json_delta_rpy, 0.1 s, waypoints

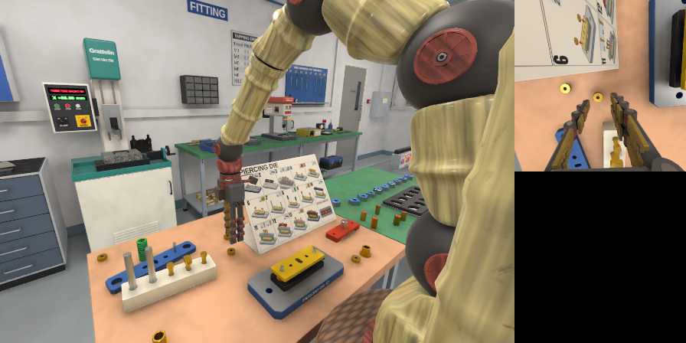R 569 82 85, -1 -1 -100, -100 -8 2, 44. Base. Camera -43 337 496, 83 -47 -29, -49 -87 1

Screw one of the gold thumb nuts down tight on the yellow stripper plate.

{"arm": {"position": {"x": 5.5, "y": 2.6, "z": -27.2}, "rotation": {"roll": 0.5, "pitch": -0.9, "yaw": -0.4}}, "base": {"forward": 0.6, "left": 0.3, "turn_left": 0.0}}
